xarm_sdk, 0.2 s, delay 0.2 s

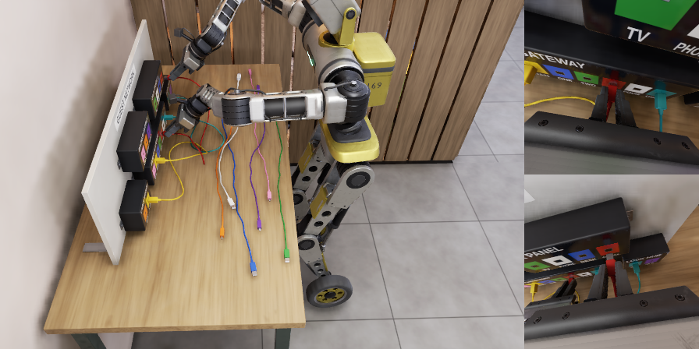R 542 -209 187, 70 -7 -71, -10 -99 0, 14. L 574 -61 58, 70 -8 -71, -11 -99 0, 14. Base. Camera 403 1137 1039, -9 -69 -72, -99 13 0
right.set_servo_cartesian([541.9, -208.9, 187.2, 179.6, -45.1, -5.5])
right.set_gripper_position(106)
left.set_servo_cartesian([574.5, -61.2, 58.4, 179.8, -45.1, -6.0])
left.set_gripper_position(106)
base.move(0.0, 0.0, 0.0)

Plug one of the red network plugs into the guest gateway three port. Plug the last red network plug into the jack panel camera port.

right.set_servo_cartesian([555.7, -210.4, 186.3, 179.7, -45.1, -5.5])
right.set_gripper_position(0)
left.set_servo_cartesian([595.2, -59.9, 59.2, 179.8, -46.6, -5.5])
left.set_gripper_position(0)
base.move(-0.1, 0.0, 0.0)
